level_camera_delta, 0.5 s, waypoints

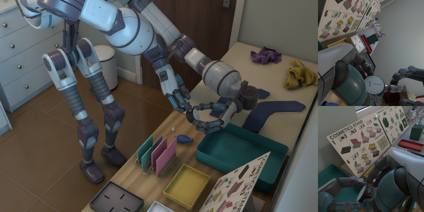R 109 793 951, 59 80 -1, -16 11 -98, 38, tips 21 29 153, 33 87 154, 9 87 155. L 157 857 935, -100 1 7, 7 -26 96, 47, tips 22 -23 153, 29 -93 155, 5 -89 154. Camera 1769, 0 65 76, 100 0 0

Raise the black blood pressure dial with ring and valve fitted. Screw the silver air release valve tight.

R499500498500500500490t500506500i500496500m500495500 L500500500500500500485t504462489i500526494m501512496
